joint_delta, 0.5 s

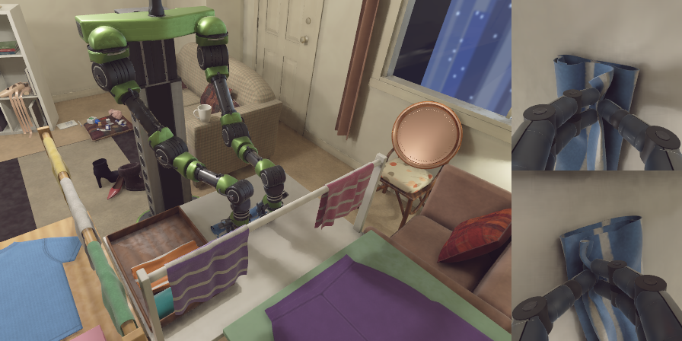R joints -17 44 50 -6 -83 -158, 642 -42 41, -47 0 -88, -88 9 47, 0, tips 0 -9 145, 12 3 147, -12 3 147. L joints -10 38 60 -3 -86 -170, 637 120 41, -47 0 -88, 88 2 -47, 0, tips 0 9 146, 12 -6 148, -12 -5 147. Torso joints 551. Base. Camera 1385 -536 1004, -63 50 -59, 60 80 5

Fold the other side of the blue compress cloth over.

R502510471499521501500t500523488i500482491m500483491 L501507478500517500501t500477487i500521489m500518491 B500500500
